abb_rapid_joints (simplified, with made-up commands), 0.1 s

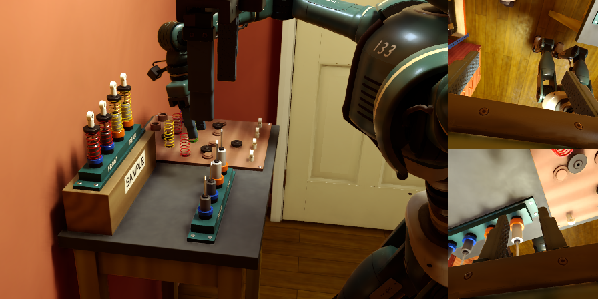R joints 101 35 -108 88 -70 86 -122, 471 -170 104, -21 2 -98, -14 -99 1, 39. L joints 1 122 31 103 130 -109 29, 316 366 388, 0 0 -100, 0 -100 0, 110. Torso joints 399. Base. Camera 218 835 547, 17 -89 -43, -98 -19 1
T_ROB_R: MoveAbsJ [101.4,34.7,-108.2,87.8,-70.1,85.8,-122.4], v10, fine, tool0;
T_ROB_R: g_MoveTo 39.0;
T_ROB_L: MoveAbsJ [1.1,121.5,31.1,103.3,130.4,-108.8,29.1], v10, fine, tool0;
T_ROB_L: g_MoveTo 110.0;
Set_torso [399.0];
Set_base [0.0,0.0,0.0];

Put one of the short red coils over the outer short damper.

T_ROB_R: MoveAbsJ [101.6,38.5,-108.9,86.4,-76.0,83.2,-127.0], v300, fine, tool0;
Set_base [-0.2,0.0,0.0];
